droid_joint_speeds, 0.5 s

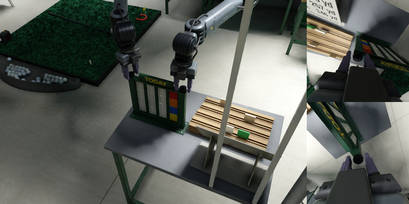R joints -13 8 -27 104 -17 -88 -25, 294 -91 263, 0 0 -100, 93 -36 0, 42. L joints -18 7 -23 107 17 -88 15, 294 151 265, 0 0 -100, 14 -99 0, 42. Torso joints 786. Base. Camera 1054 428 1022, -61 -34 -72, -43 90 -6

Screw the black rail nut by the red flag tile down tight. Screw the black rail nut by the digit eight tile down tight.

[0.08, -0.07, 0.19, -0.09, -0.99, -0.01, -1.26, 0.55, 0.09, -0.03, -0.19, -0.07, 0.96, 0.01, 1.27, 0.56, 0.000, 0.000, 0.000, 0.000]
